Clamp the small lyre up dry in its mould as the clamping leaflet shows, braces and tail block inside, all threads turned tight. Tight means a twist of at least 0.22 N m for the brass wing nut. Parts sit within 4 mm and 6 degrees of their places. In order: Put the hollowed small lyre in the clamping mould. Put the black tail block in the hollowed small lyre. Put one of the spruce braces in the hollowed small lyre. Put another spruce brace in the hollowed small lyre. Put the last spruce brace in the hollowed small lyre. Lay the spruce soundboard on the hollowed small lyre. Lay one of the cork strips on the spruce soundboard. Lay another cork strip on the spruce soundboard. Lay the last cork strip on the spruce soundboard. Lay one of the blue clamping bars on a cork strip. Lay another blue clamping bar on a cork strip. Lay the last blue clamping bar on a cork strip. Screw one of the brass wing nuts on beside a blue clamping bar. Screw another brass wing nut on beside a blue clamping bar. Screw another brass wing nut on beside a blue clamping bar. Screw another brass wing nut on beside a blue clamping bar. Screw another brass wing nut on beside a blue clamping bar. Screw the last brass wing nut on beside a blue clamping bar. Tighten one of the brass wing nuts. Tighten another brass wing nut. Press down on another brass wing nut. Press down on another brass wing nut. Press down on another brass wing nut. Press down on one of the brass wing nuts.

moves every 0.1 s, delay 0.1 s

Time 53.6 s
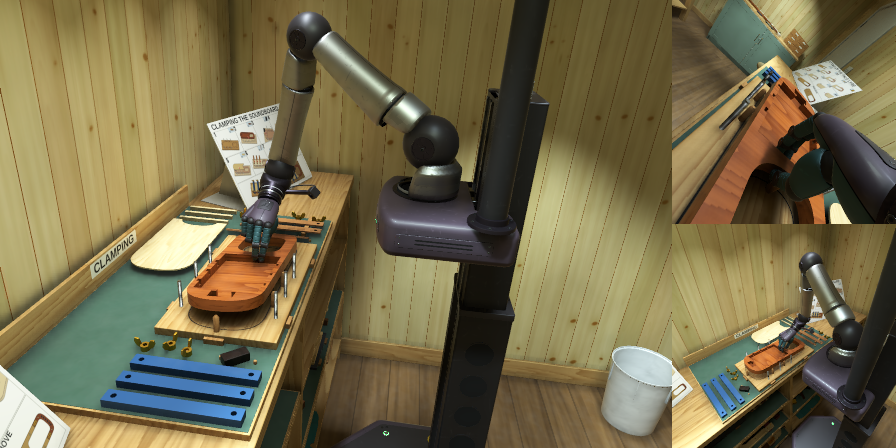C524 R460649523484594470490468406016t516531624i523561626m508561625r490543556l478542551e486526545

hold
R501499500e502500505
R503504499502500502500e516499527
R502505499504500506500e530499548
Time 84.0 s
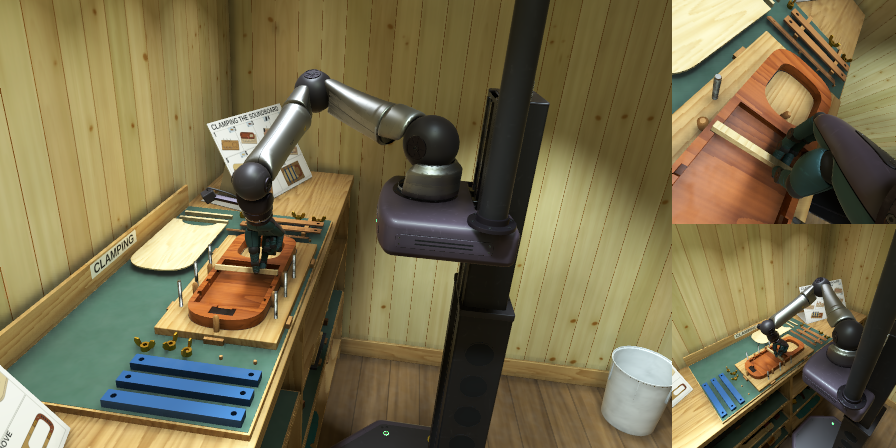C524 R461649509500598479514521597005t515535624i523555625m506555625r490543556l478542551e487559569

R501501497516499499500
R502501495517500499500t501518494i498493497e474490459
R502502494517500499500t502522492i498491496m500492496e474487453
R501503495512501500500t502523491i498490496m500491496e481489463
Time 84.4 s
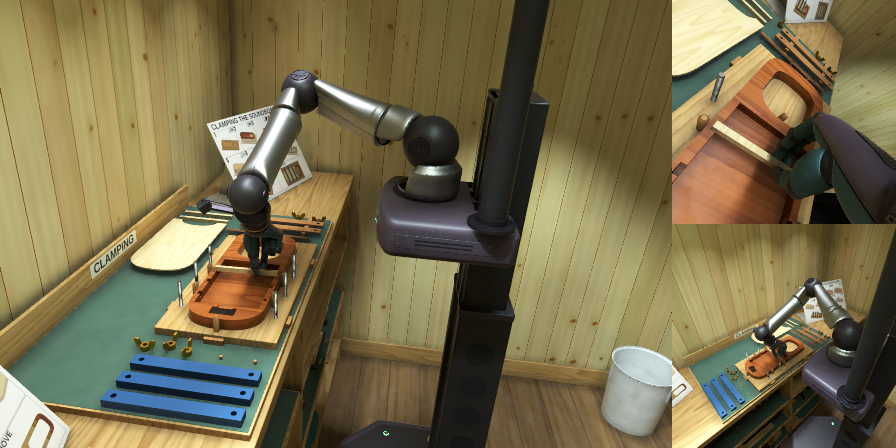C524 R461650508502600496513504599005t515535623i523555625m506555624r490543556l478542551e479557557

R501503496507501500500t502522492
R501503499503500501500t502520492i498490496
R502503501t501513496i499493498m499494497
R502503501t500503499i500498499m499498499
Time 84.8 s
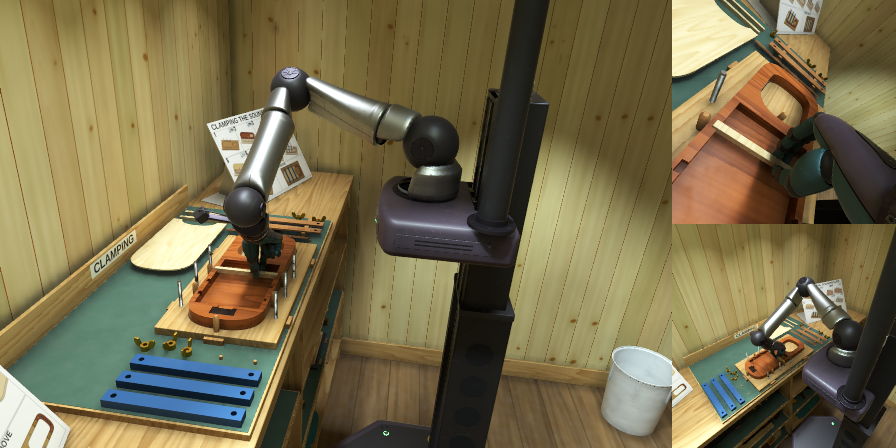C524 R461651508501600503514497599005t515536623i523556625m507556625r490543556l478542551e476555552

Rt500498500i500501500m500501500
Rt500497500i500503500m500503500
Rt500494500i500507500m501508500r500499501l500500501
Rt500493500i500508500m500508500r500498504l500499504
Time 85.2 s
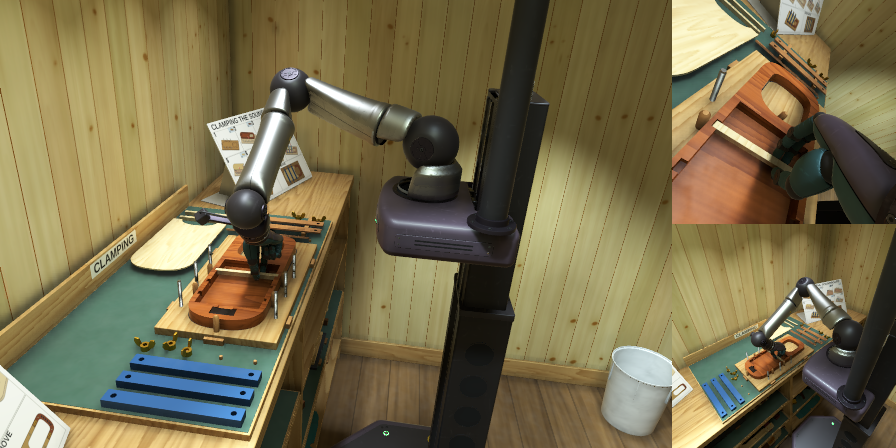C524 R461651508501600503514497599012t515532624i524559625m507560625r490543556l478542551e476556552

Rt500496500i500506500r500497505l500499503
Rm499502500r500499506l501498505
Rl500500503
Rr500500502l500500503
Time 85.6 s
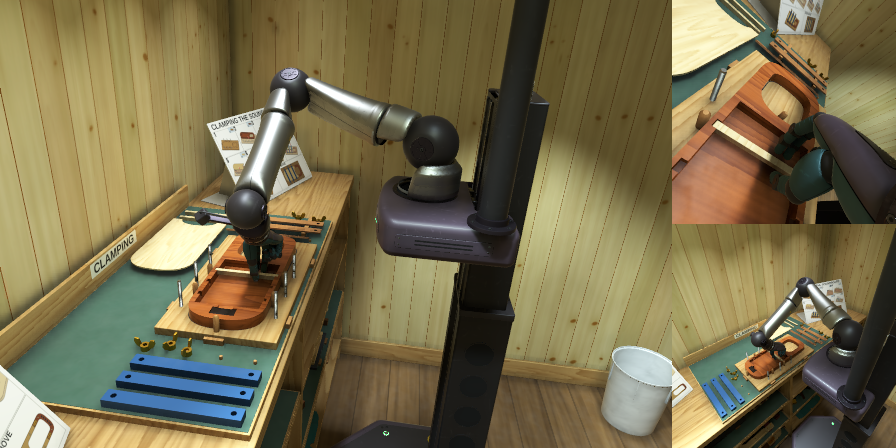C524 R461651508501600503514497599022t515528624i524565625m507565625r490541562l478540556e476556552

Rr500500502l500500502
Rr500500502
Rr500500502
Rr500500502l501500501
hold
R500496501
R499484503l500499501e505482502
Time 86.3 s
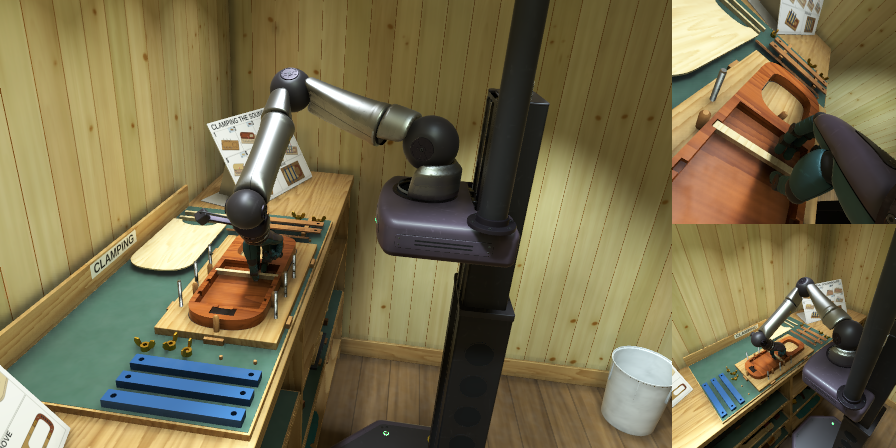C524 R461651508501600503514497599022t515528624i524565625m506565625r490540566l479540559e476556552

R496474510e510467501
R488471526
R480476542499500501500
R474485555
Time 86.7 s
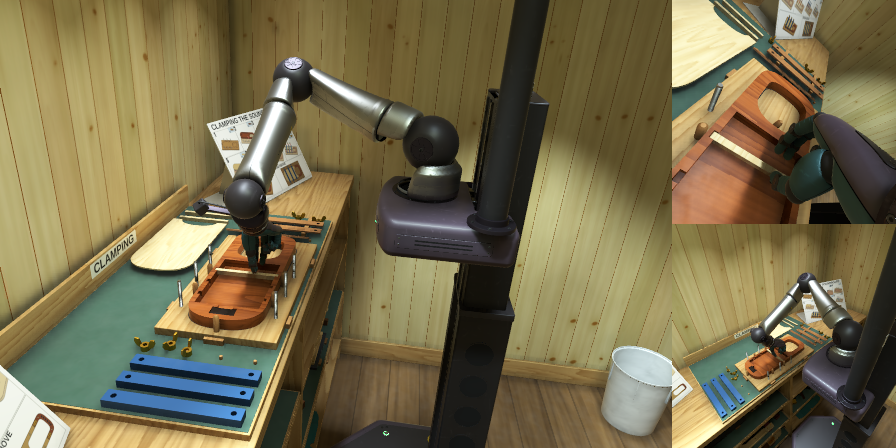C524 R459644512501600503514497599022t515528624i524565625m506565625r490540566l479539560e481546554

R470492562
R469497564
R469499565e523497528
R469501564
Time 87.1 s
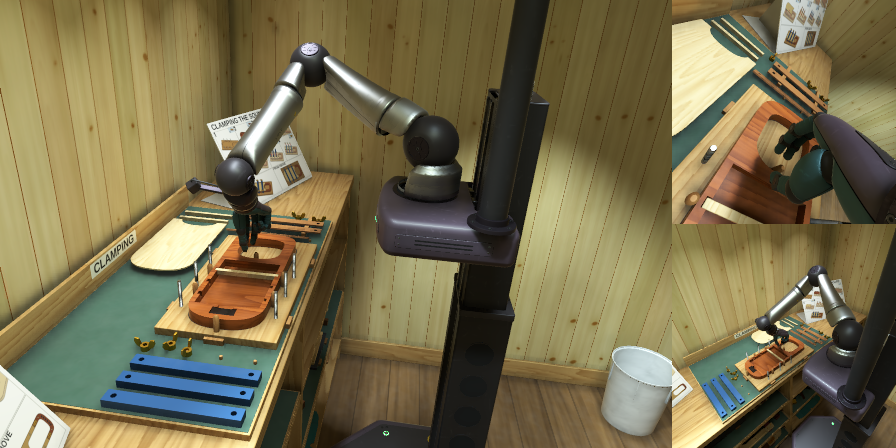C524 R450642531501600501514498599022t515528624i524565625m506565625r490540566l479539560e489542564

R469501565
R469501565
R469501564500501501500
R469501564e513507516
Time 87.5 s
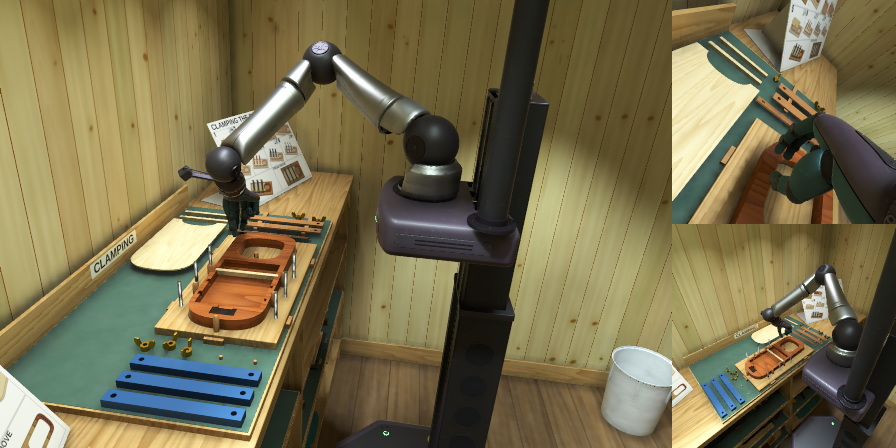C524 R440642551501600501514499599022t515528624i524565625m506565625r490540566l479539560e495542570

R468501564e510511515
R469500564499500501500
R469500564
R469501564
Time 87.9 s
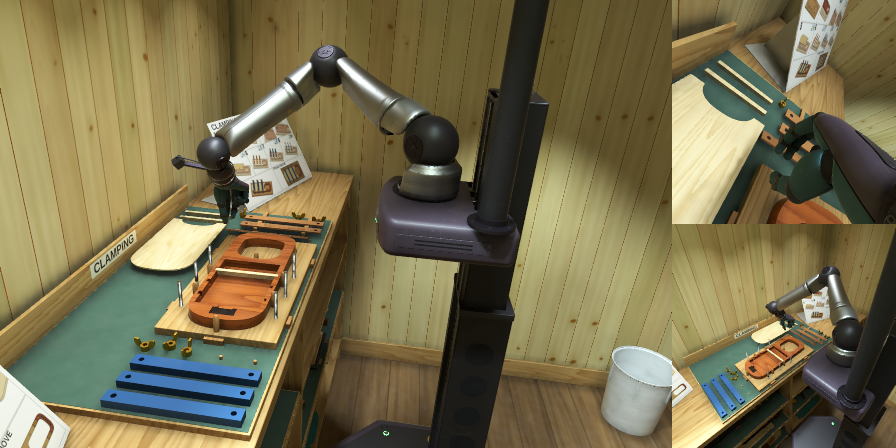C524 R430643572500600500514500599022t515528624i524565625m506565625r490540566l479539560e498546575

R469501564
R469502563
R470503561
R473506556
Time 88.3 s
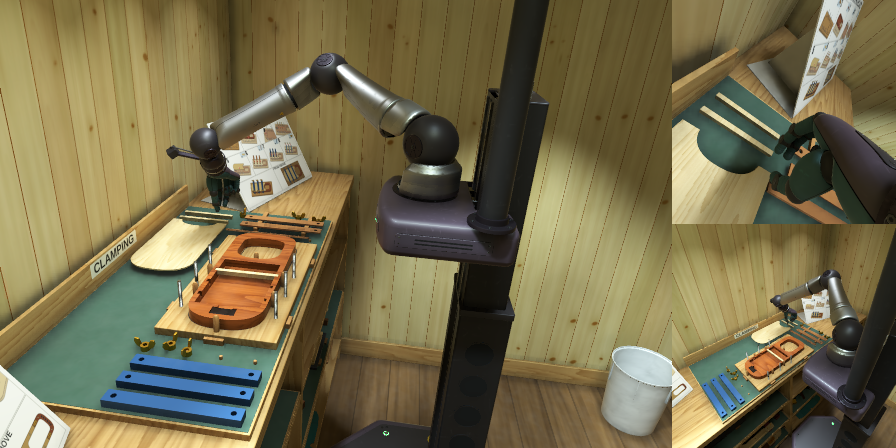C524 R421644592500600500514500599022t515528624i524565625m506565625r490540566l479539560e497552576

R477510547500500501500
R483517532
R490521519
R496517508
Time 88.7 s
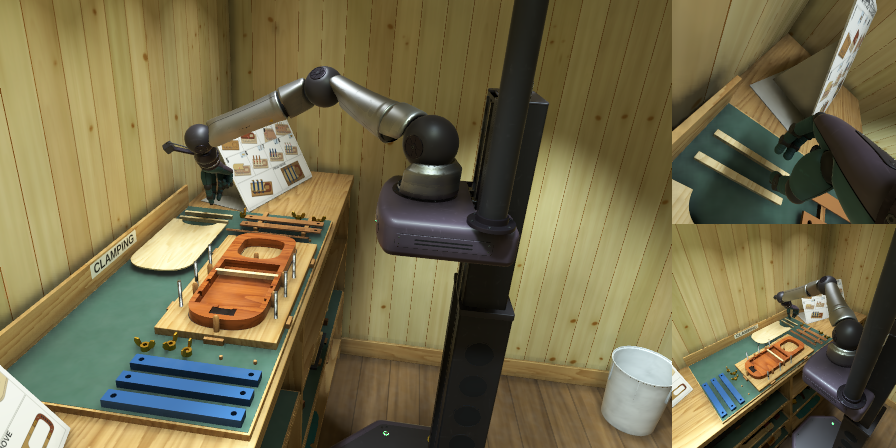C524 R414647607500600499514501599022t515528624i524565625m506565625r490540566l479539560e494560575

R499509503
hold
hold
hold
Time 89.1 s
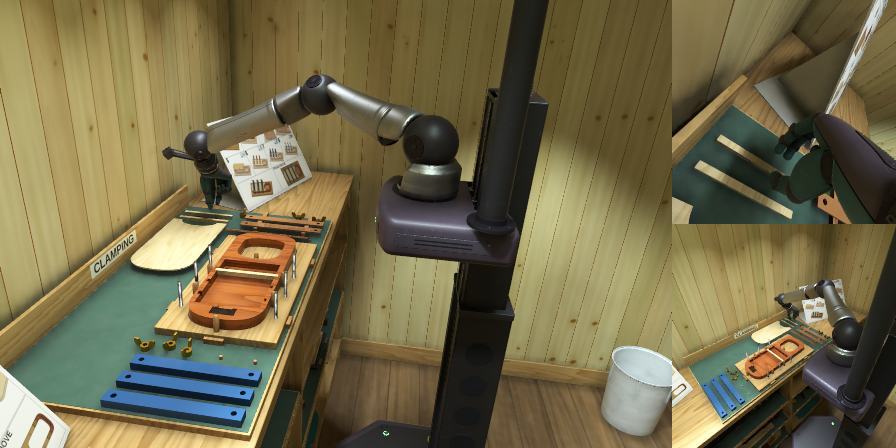C524 R413651609500600500514500599022t515528624i524565625m506565625r490540566l479539560e493562575

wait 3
R501498498
hold
hold
R501499499
hold
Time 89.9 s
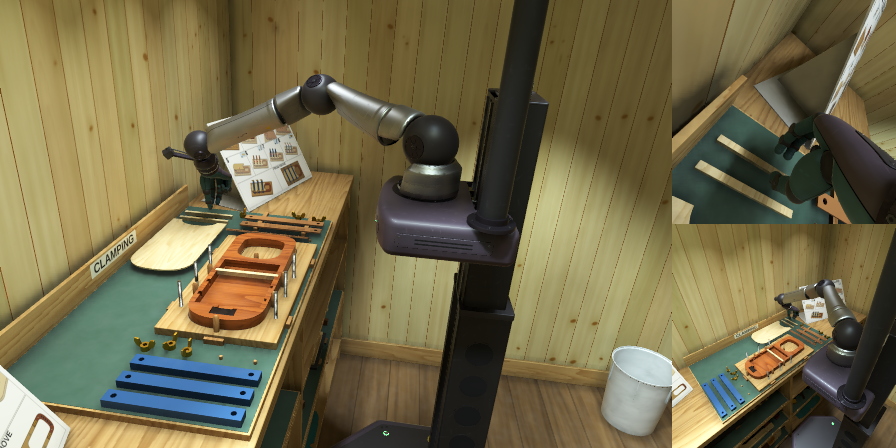C524 R413651608500600500514500599022t515528624i524565625m506565625r490540566l479539560e493562575

hold
R500510500
R500520500501501500500
R500525499
R500522499
R501513499
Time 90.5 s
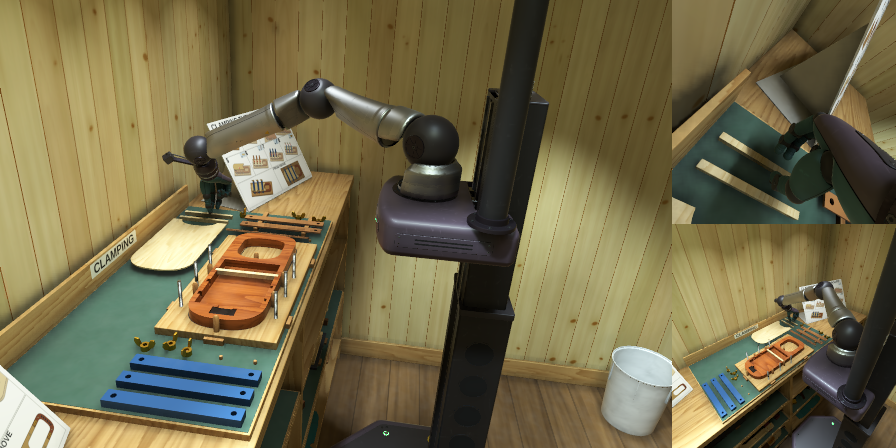C524 R413656608500600500515500599022t515528624i524565625m506565625r490540566l479539560e491566574

hold
hold
Rt500504500i500496500m500496500
Rt500509500
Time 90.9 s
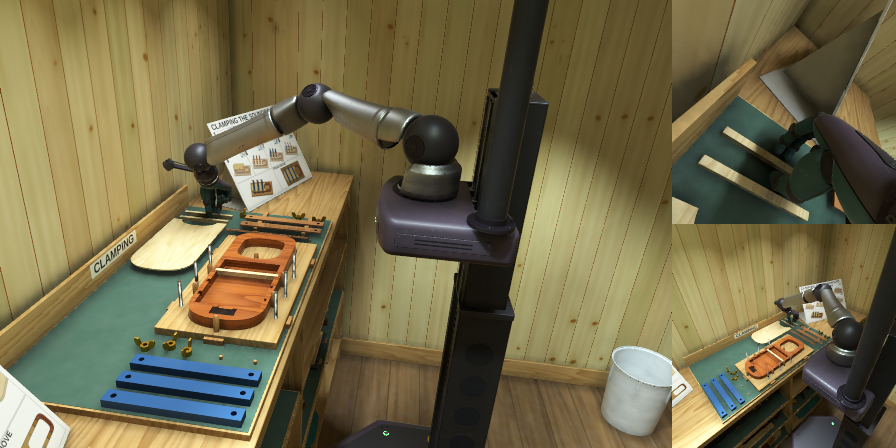C524 R413659608500600500515500599022t515528624i524565625m506565625r490540566l479539560e491567574

Rt500503500i500496500m500496500
Rt500503500i500496500m500495500
Rt500502500i500496500
Ri500496500m500497500
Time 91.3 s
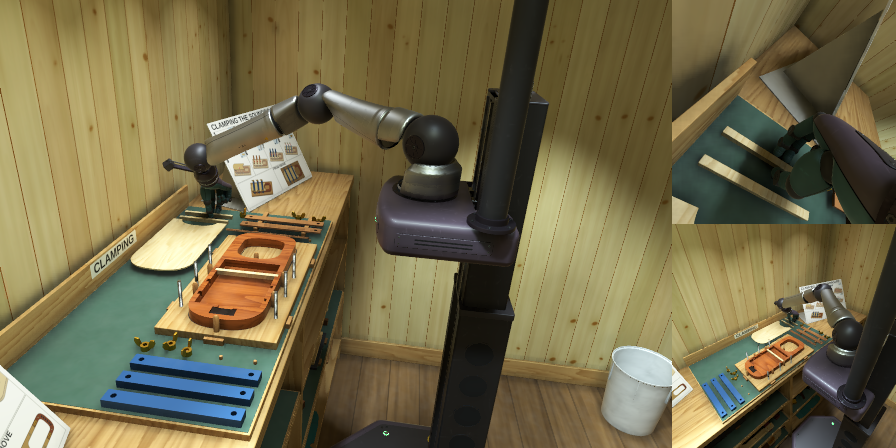C524 R413659608500600500515500599011t515534624i524560625m506559625r490540566l479539560e491567574

Rt501505499i500497499m500497499
Rt502520492i498490496m499490495r500500498l500501498
Rt504533483i497484493m499484491r500500497l501500497
Rt504531485m499485492l501500497
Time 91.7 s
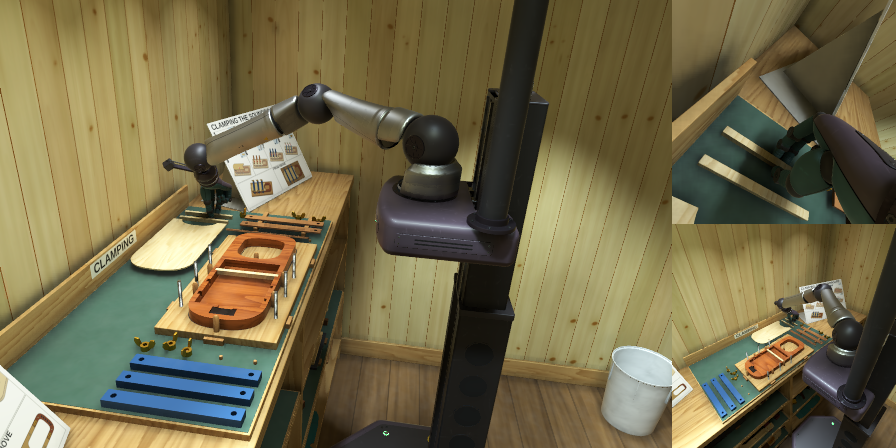C524 R413659608500600500515500599005t515537623i523557625m506557625r490540565l478539559e491567574

Rt504528486r500500497l501501497
Rt503527488i497486494r500500497l501500497
Rt503523490i497488495m497488494r500500497l500500498
Rt502520492i497490496m497489495r500500497l500500498
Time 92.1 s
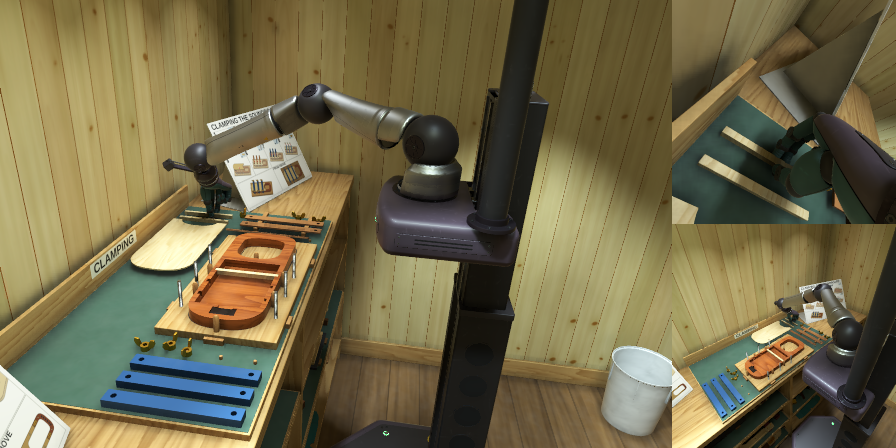C524 R413659608500600500515500599004t515538623i524557625m508557625r490540561l479540555e491567574

Rt502517493i498491497m498491496l500500498
Rt502515494i499492497r500501497l500501498
R501497500t502514495m500492496l500501498
R501494499
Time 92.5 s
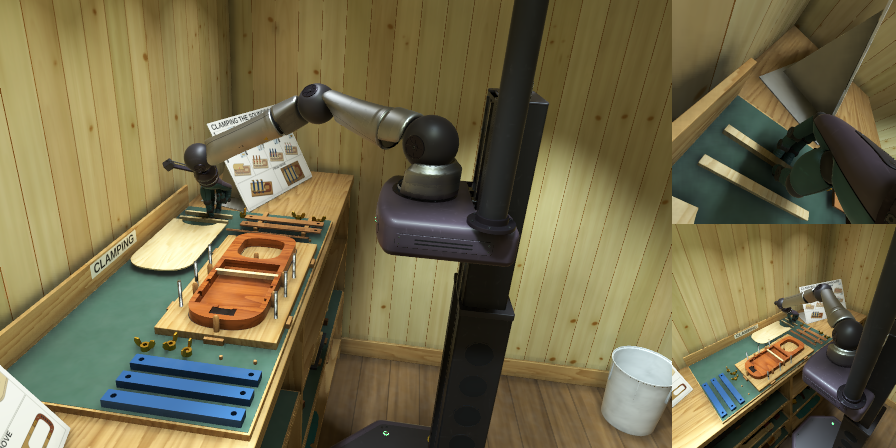C524 R413659608500600500515500599005t515537623i524557625m506557625r491541558l479540553e491567574

R503488495499500500500t502515494r499501499l500501499
R506483487t502517494i498492497e506489505
R512480473498500500500t502518493i498491497m499491496r499501499l500501499
R518480458497500500500t502520492i498490496m499490495r500501499
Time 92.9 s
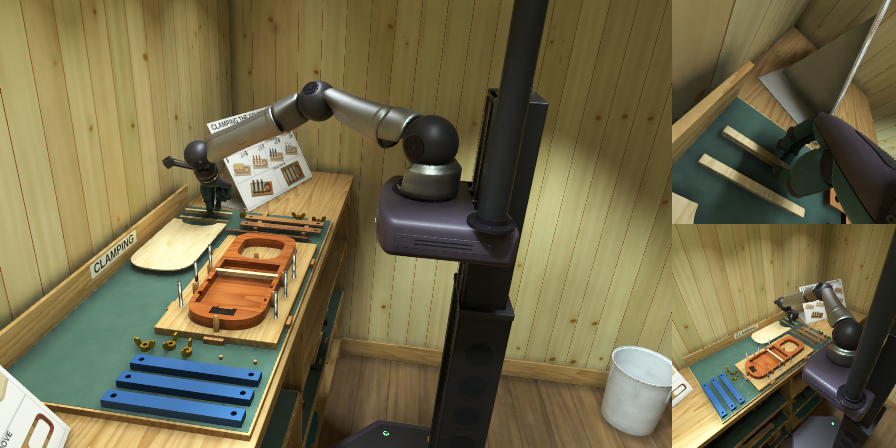C524 R414656606500600500515500599005t515537623i524557625m506557625r490542557l478541551e493564575

R523480445496500499500r500502499
R527481436495500499500t502521492i498489496m500489495
R529482433495500499500
R530483431495500499500
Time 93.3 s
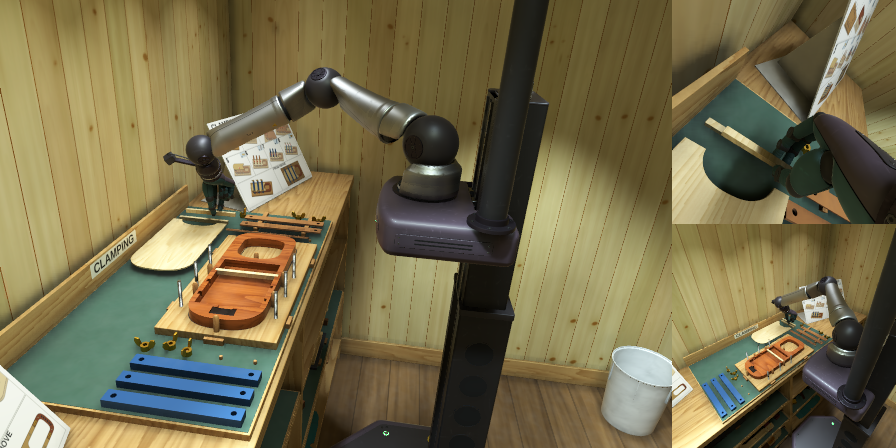C524 R420650589500600496515504599005t515537623i524556625m507557625r490543556l478542551e496554576

R530483430495500499500t502518493i498491496m498490495
R530483430495500499500t502516494i498492497m498491496
R530483430495500499500t502514495i498493497m499492496e501483494
R530483430495500499500t502513496m500493497e499486493
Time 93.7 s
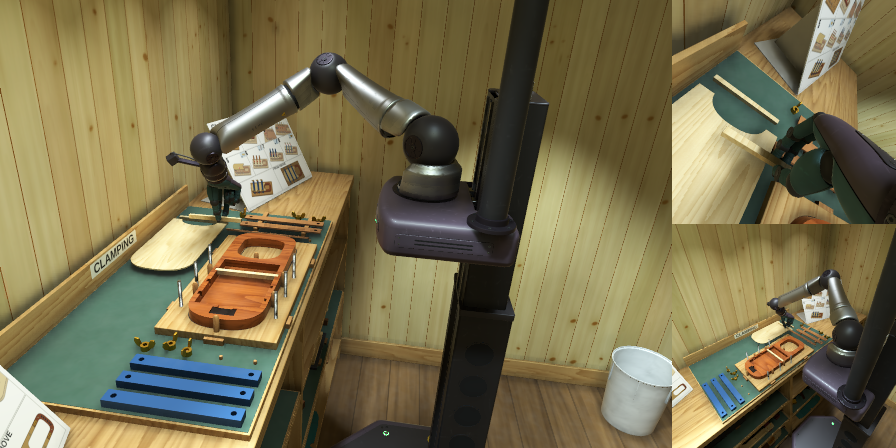C524 R428644567500600491515509598005t515537623i524557625m506557625r490543556l478542551e498546574

R530484430494501500500
R529483430494501500500i499493498
R529483430494500500500t501514495i499494498
R530483431495500499500t501513495
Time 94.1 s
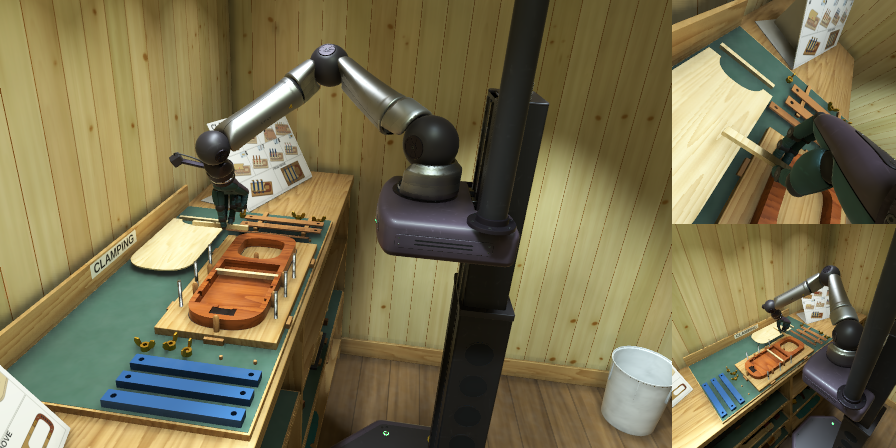C524 R437639545500599485516515598005t515536624i524557625m507557625r490543556l478542551e497542572

R530484431495500499500t501512496m499494497e488493484
R530484431495500499500t501511496i499494498e486495482
R530484431495500499500t501512496e484497480
R530486431495500499500t501513496m500493497
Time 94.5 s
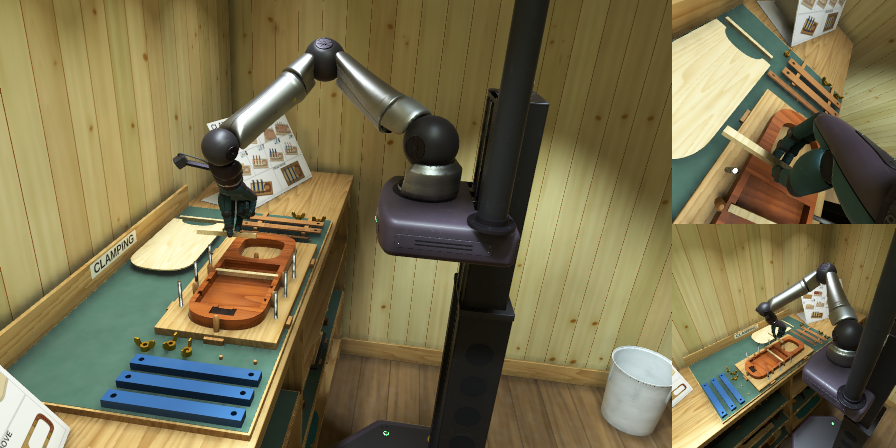C524 R445634523500598480516520597005t515536624i524557625m506557625r490543556l478542551e492539566

R530492432495500499500t501514495i499493497
R528500436495500499500
R522516450495500499500m499493497
R516529465496500500500t501513495i498494498
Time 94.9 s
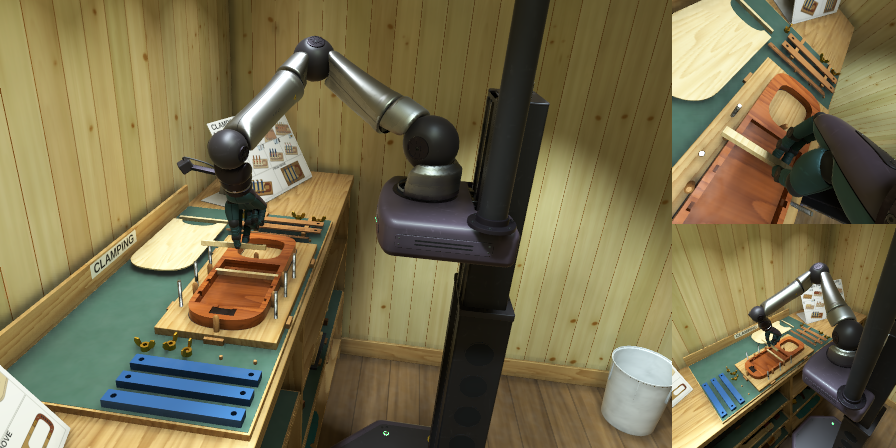C524 R453632501500597475516524596005t515536624i524556625m507557625r490543556l478542551e485540558

R509536482e483526490
R505534492
R502524498499500500500t501515494i499492497m499492496
Rt502517494i499491497m499491496
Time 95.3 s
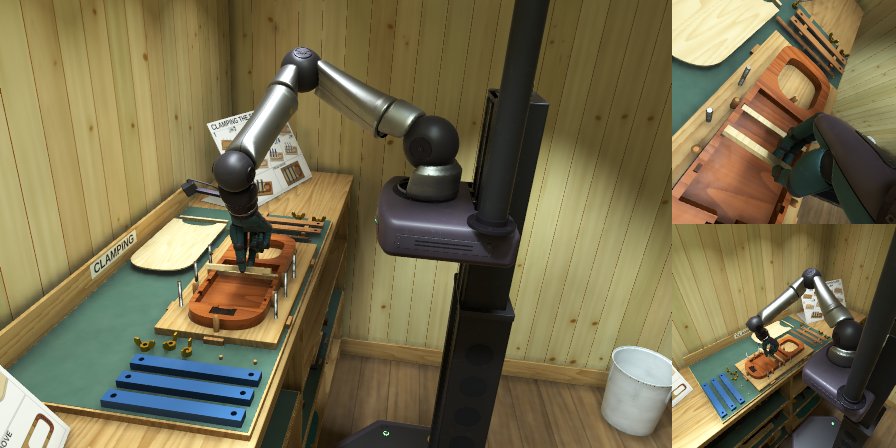C524 R455643494500596473516527595005t515537623i523557625m506557625r490543556l478542551e481547555

Rt502518494
Rt502518493i498490496m500490495
Ri498491497m500491496
Rt501515494i498492497m500492496
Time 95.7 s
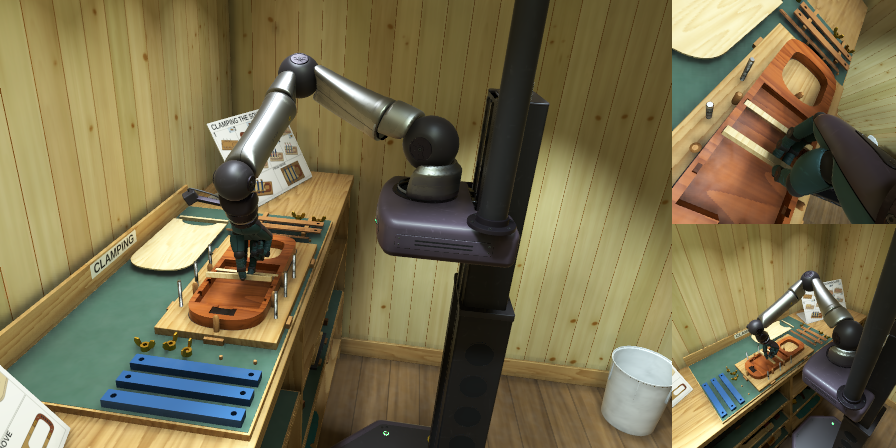C524 R455645494501596472516527595005t515537624i524556625m507556625r490543556l478542551e480548555

Rt501514495i499493497
Rt501512496i499493498m499493497
Ri499494498
R501499501
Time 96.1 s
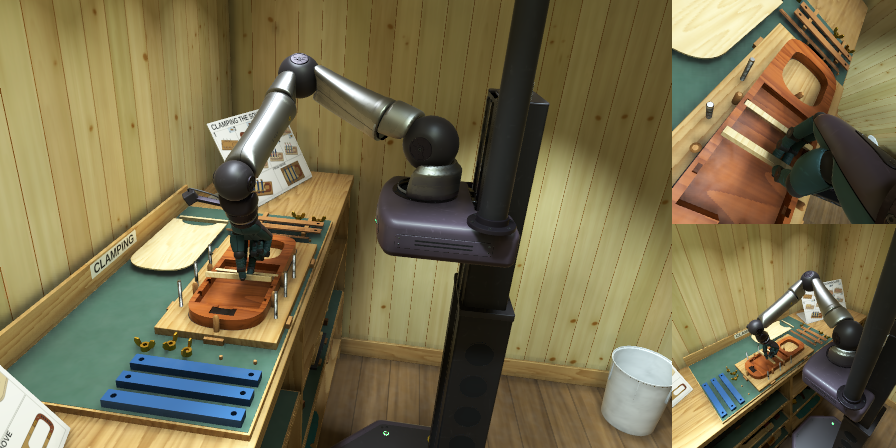C524 R455645494501596472516527595005t515536624i524557625m507556625r490543556l478542551e480548555

Rt501512496m499494497
Rt501511496i499495498
hold
hold
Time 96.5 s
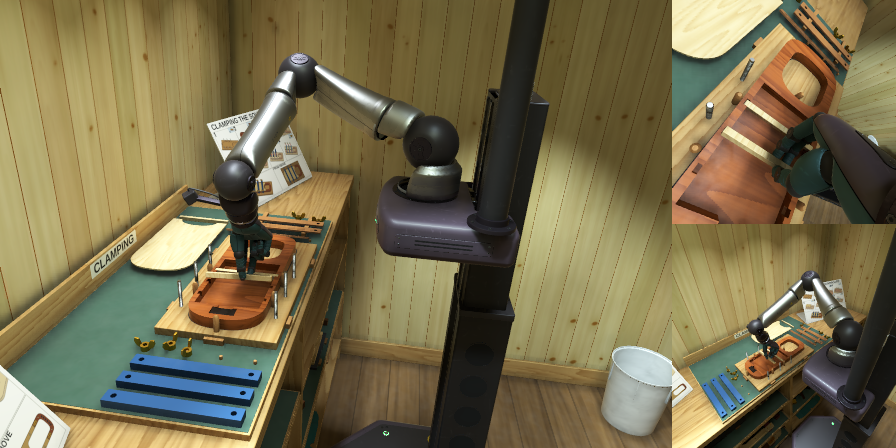C524 R455645495501596472516527595005t515536624i524557625m506556625r490543556l478542551e480548555

R502501501t501514496i499493498m500493497
R503503502t501517494i498492497m500492496
R503504502501499500500
R502504502t501515494i498493497
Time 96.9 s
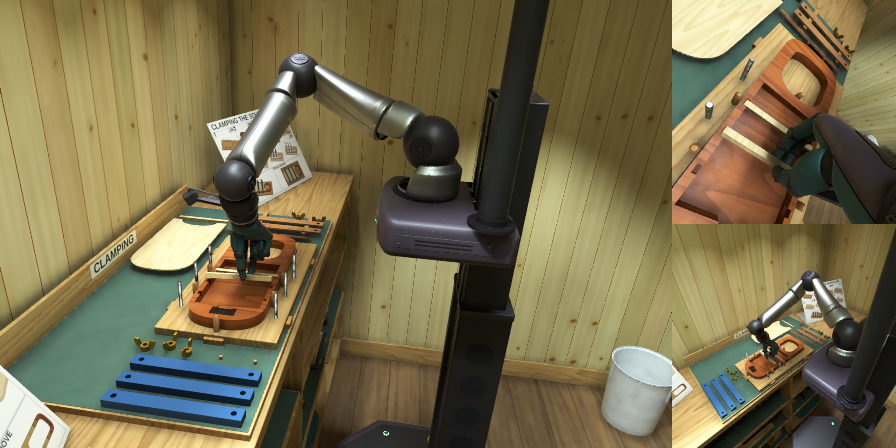C524 R456645495501596472516527595005t515536624i524556625m506556625r490543556l478542551e480548555

R502504501t501514496i499494498m499493497
R501505501t501513496
R501505501
R501505501t501511496i499494498m500494497
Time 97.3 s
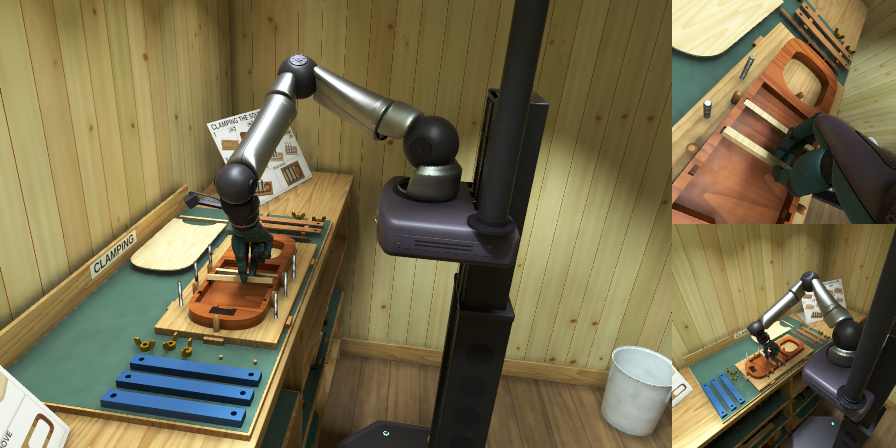C524 R456647495501596473515526595005t515536624i523557625m506556625r490543556l478542551e480549555

R500504501t501510497i499495498m500495498
R498503501t501508497i499496498
R498502501m500496498
R499502502500500501500
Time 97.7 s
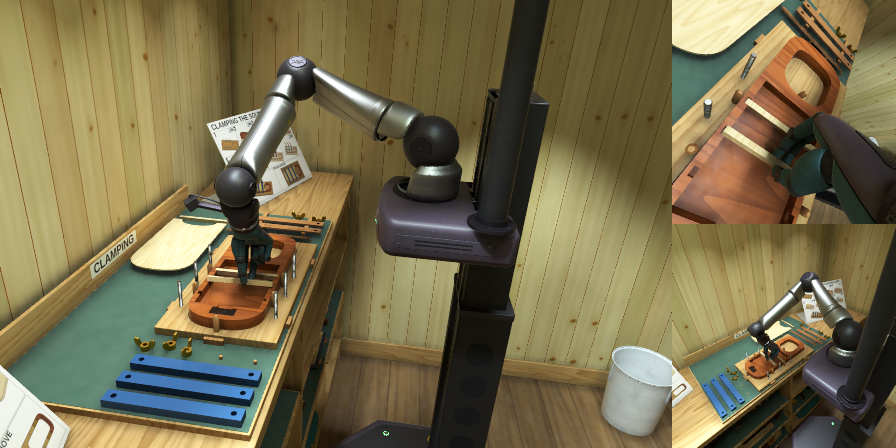C524 R455648495501596473515526595006t515536624i523557625m506557625r490543556l478542551e480550555

R500502503t501511496i499495498m500494497
R502502505500499502500t502517494i499492497m499491496
R502501505502498501500t502519493i499491497m499490495
R502500502507498501500t502520492i498491497
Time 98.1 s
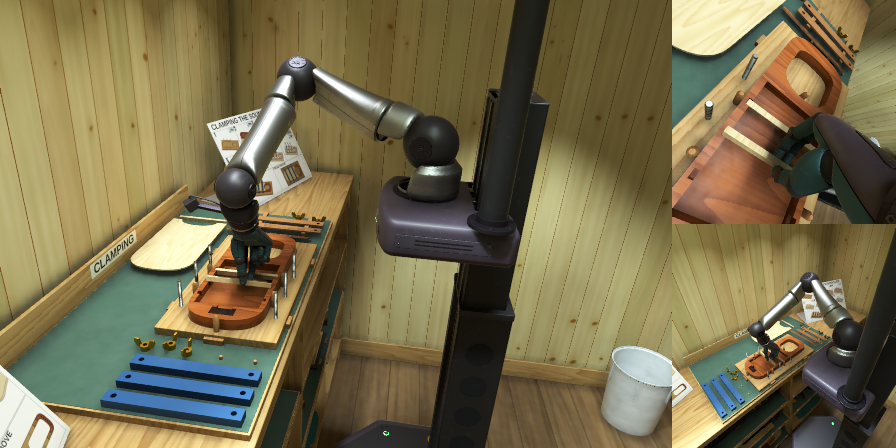C524 R455649496500596473515526595005t515536624i523556625m506556625r490543556l478542551e480550555

R502500500511498500500
R502500498514499499500t502519493i498492497
R502501497516500499500t502518493i499493497m499492496
R502502496518500499500t502517494
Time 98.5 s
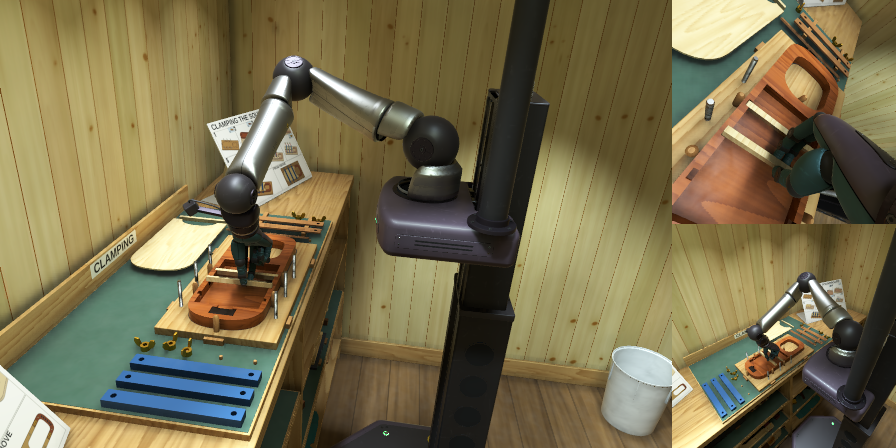C524 R455649496501599484513516598005t515536624i523556625m506556625r490543556l478542551e476549547

R501503495516500499500t502516495i500494498m500493497
R501503496511501500500t502515495
R501503497
R502503500503500501500t501513496i499494498m499494497
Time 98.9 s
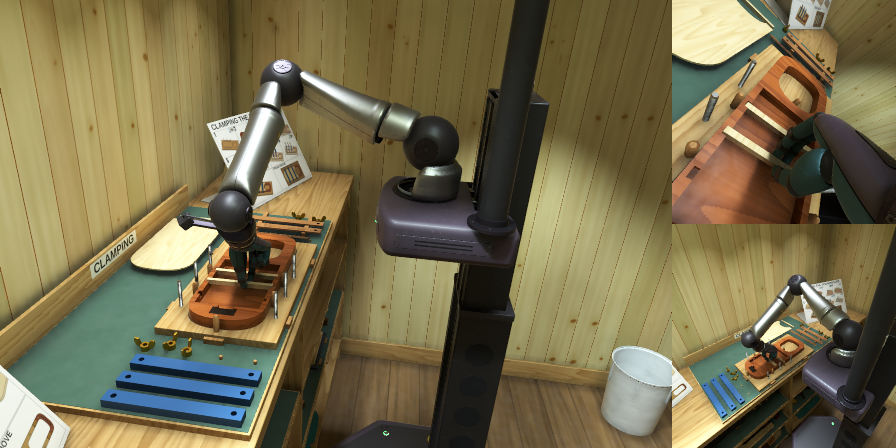C524 R456650495502600499513500599005t515536624i524556625m507556625r490543556l478542551e471551538

R502503501501499501500t500507498i499497499m499497498
Rt499500500i499500500m500499500
Rt500498500i500502500m500502500
Rt500496500i500504500m500504500
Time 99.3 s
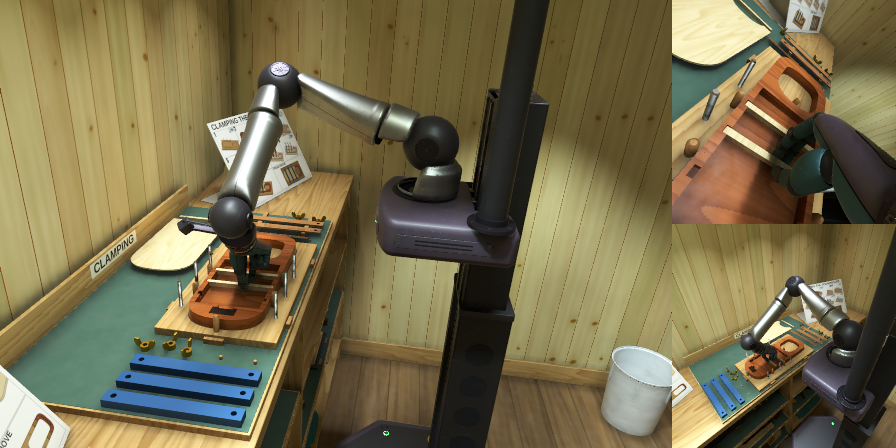C524 R456651495501600501513499599007t515535624i524557625m507557626r490543556l478542551e471551537

Rt500493500i500508500m500509500r500499502l500499501
Rr500496504l501498505
Rt500497500m500504500r500499505l500499504
Rr500499503l501498504
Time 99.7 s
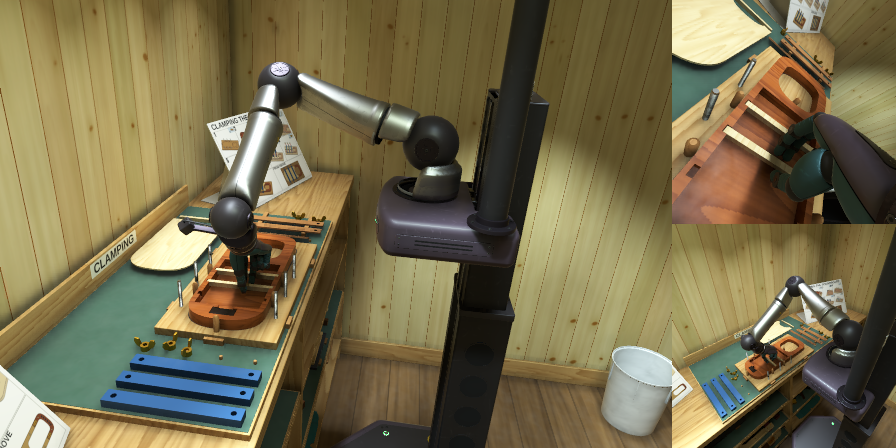C524 R456651495501600501513499599022t515528624i524565625m507565625r490541559l478540553e471551537

Rr500501504l500499504
Rl501499504
Rr500501503
Rr500500502
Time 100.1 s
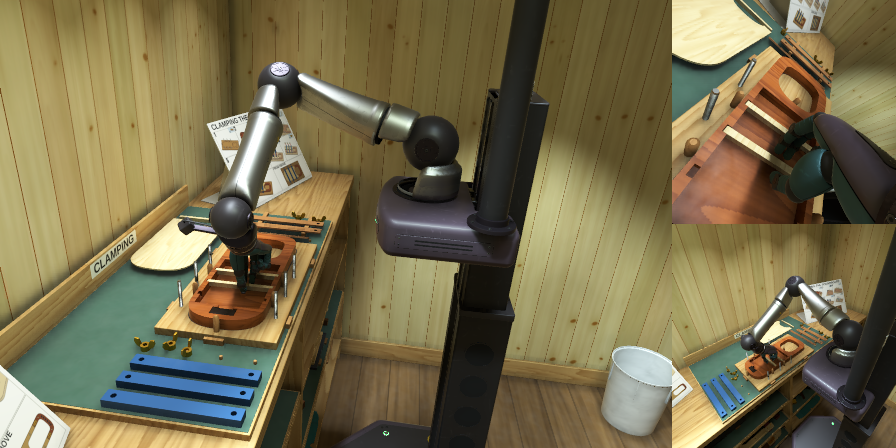C524 R456651495501600501513499599022t515528624i524565625m506565625r490541563l479539558e471551537

Rl500500501
Rr500499501
Rr500499501
R500492503
R498479506e506488509
R492471519e512481519
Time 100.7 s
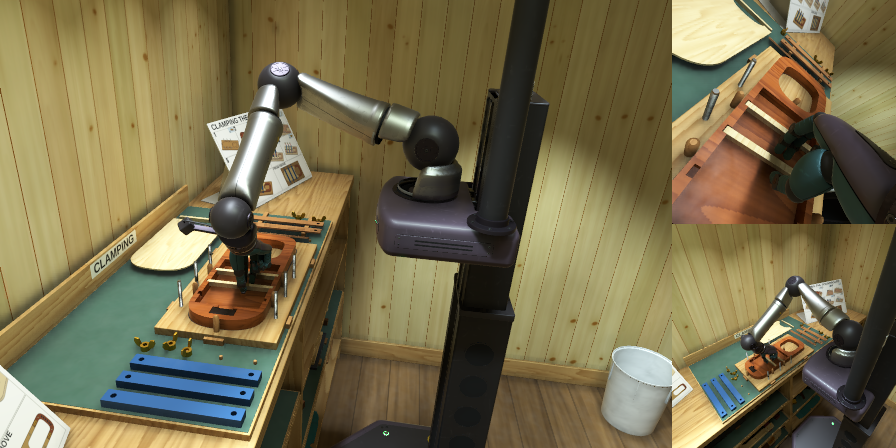C524 R456651495501600501513499599022t515528624i524565625m506565625r490541566l479539560e472550538

R484473537e518480531
R476483554500501501500
R471492565
R469499569
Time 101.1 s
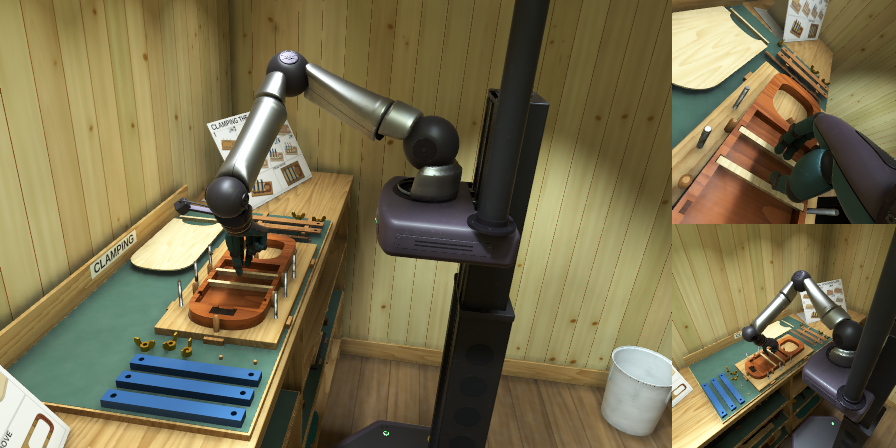C524 R451643507501600501513499599022t515528624i524565625m506565625r490540566l479539560e478544548

R469502570
R469503571e520499533
R469504571e519503532
R468504571
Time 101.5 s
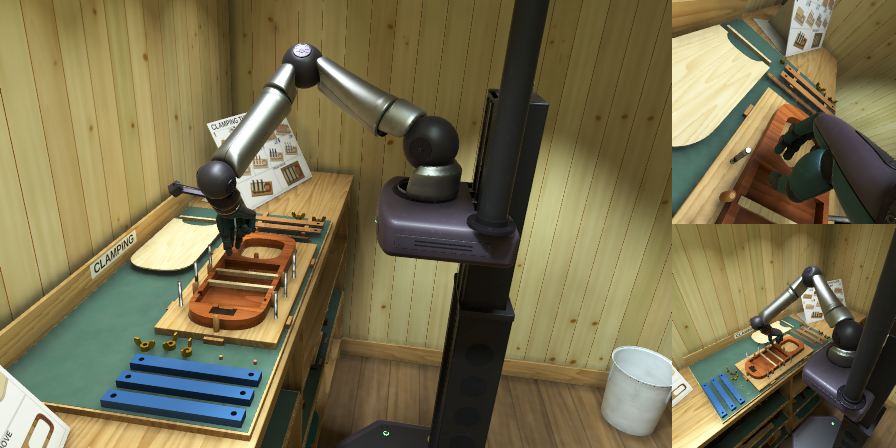C524 R441644529501600501514499599022t515528624i524565625m506565625r490540566l479539560e485543559

R468505571
R468504571500501501500
R469504571
R469504570
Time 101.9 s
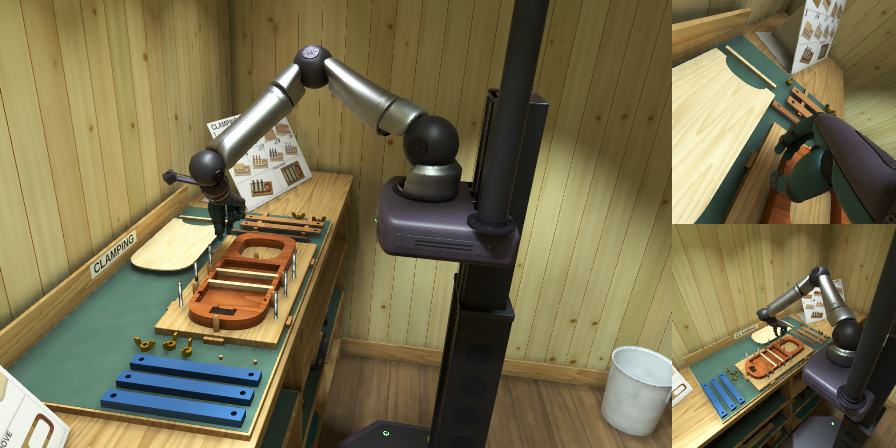C524 R431645551501600500514500599022t515528624i524565625m506565625r490540566l479539560e490545566

R469504570
R468504570500500501500
R468504570e501523511
R470504567
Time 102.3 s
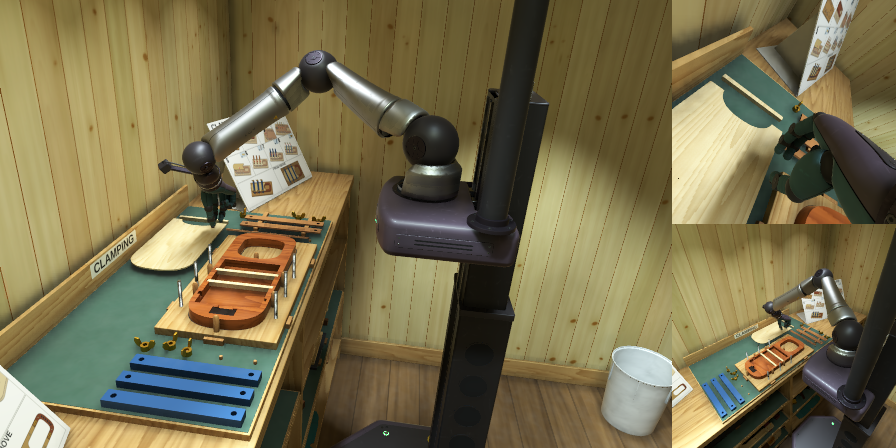C524 R422647574501600500515500599022t515528624i524565625m506565625r490540566l479539560e491549570

R472504562
R476506553
R481508543
R487508530
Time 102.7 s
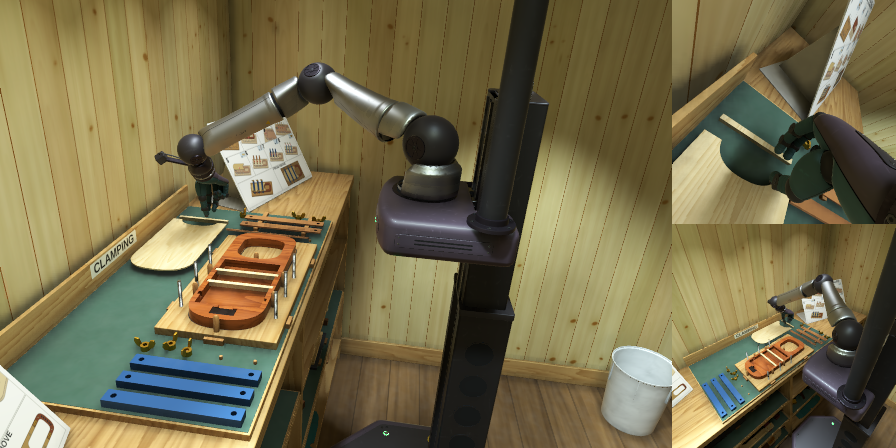C524 R413649593500600500515500599022t515528624i524565625m506565625r490540566l479539560e490557571

R493505517
hold
hold
hold
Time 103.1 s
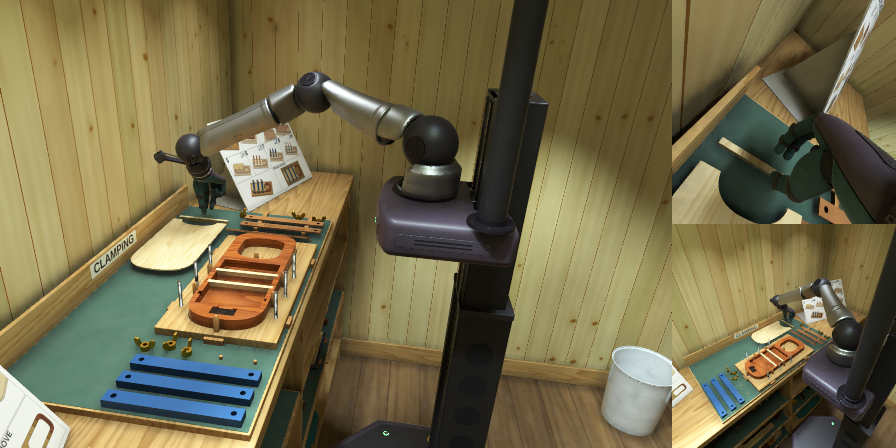C524 R411651599500600500515500599022t515528624i524565625m506565625r490540566l479539560e489560571

hold
hold
hold
R500499498
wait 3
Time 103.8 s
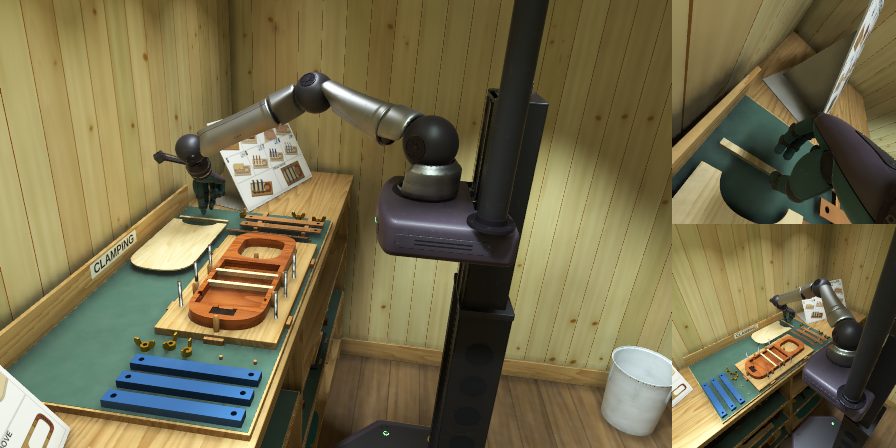C524 R410651599500600500515500599022t515528624i524565625m506565625r490540566l479539560e489560571

hold
R501510499
R500520498500501500500
R500525498
R500521499
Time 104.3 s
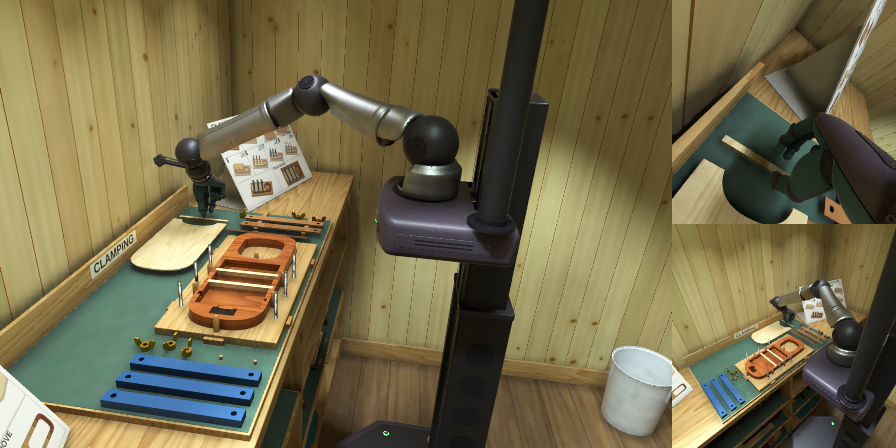C524 R410655599500600500515500599022t515528624i524565625m506565625r490540566l479539560e488563570

R501513499
hold
R501502499
Rt500505500i500495500m500495500
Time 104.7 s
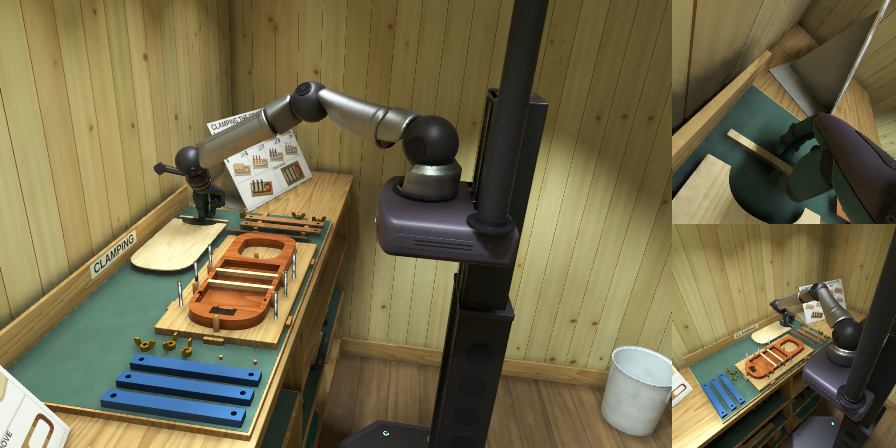C524 R410659599500600500515500599022t515528624i524565625m506565625r490540566l479539560e487565570

hold
Ri500495500m500495500
Rt500505500i500495500m500495500
Rt500504500
